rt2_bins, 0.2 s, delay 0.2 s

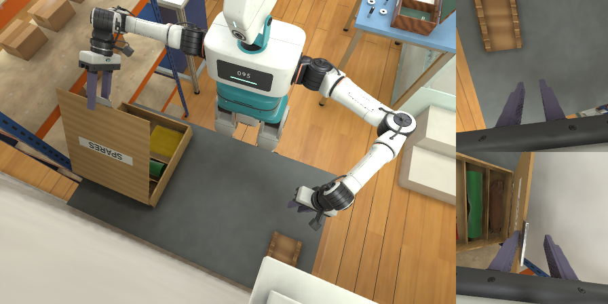R 435 -412 1241, 71 -3 -71, 71 -3 71, 48. L 474 318 1013, -1 -26 -97, 0 -97 26, 30. Base. Camera 752 183 1983, -37 -16 -91, -35 94 -2

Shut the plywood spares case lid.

0 128 128 128 128 128 128 159 128 128 128 128 128 128 195 128 128 128
